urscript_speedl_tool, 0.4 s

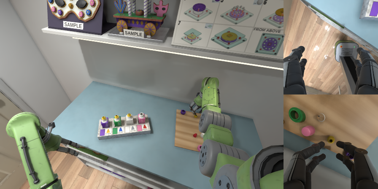R 398 716 548, -1 100 0, -96 -1 -28, 28, tips 19 -22 146, 18 22 147, -18 22 147, -18 -22 146. L -391 614 217, 0 100 0, 99 0 17, 126, tips 18 74 147, 18 -74 147, -18 -74 147, -18 74 147. Base. Head -10 45. Camera 780, 0 71 71, 100 0 0

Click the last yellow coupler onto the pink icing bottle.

speedl(in_tool([0.001, 0.002, 0.012, 0.01, -0.01, 0.00]), a=5) # right
rq_move(198) # right
set_thumb([0.000, 0.000, 0.000]) # right
set_index([0.000, 0.000, 0.000]) # right
set_middle([0.000, 0.000, 0.000]) # right
set_ring([0.000, 0.000, 0.000]) # right
speedl(in_tool([0.000, 0.000, 0.000, 0.00, 0.00, 0.00]), a=5) # left
rq_move(0) # left
set_thumb([0.000, 0.000, 0.000]) # left
set_index([0.000, 0.000, 0.000]) # left
set_middle([0.000, 0.000, 0.000]) # left
set_ring([0.000, 0.000, 0.000]) # left
set_base([0.000, 0.000, 0.000])
set_head([0.00, 0.00])
